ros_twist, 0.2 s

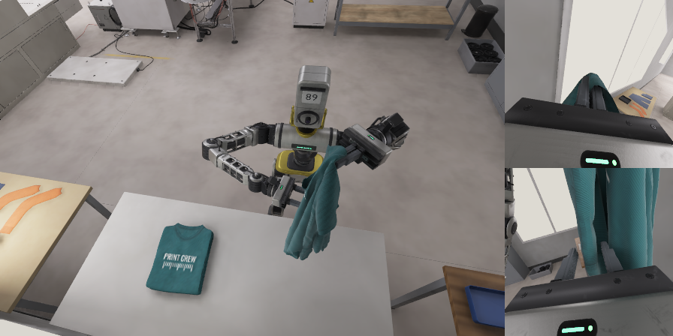R 481 39 585, 23 97 4, 97 -23 0, 44. L 551 69 905, 71 -69 10, -70 -72 1, 3. Base. Camera 940 -22 1391, -57 -17 -81, -20 98 -6

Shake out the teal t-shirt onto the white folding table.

right_twist: {linear: {x: -0.001, y: 0.000, z: 0.000}, angular: {x: 0.00, y: 0.00, z: -0.04}}
right_gripper: {position: 0.029}
left_twist: {linear: {x: 0.000, y: 0.000, z: 0.000}, angular: {x: 0.00, y: 0.00, z: 0.00}}
left_gripper: {position: 0.000}
cmd_vel: {linear: {x: 0.000, y: 0.000}, angular: {z: 0.00}}
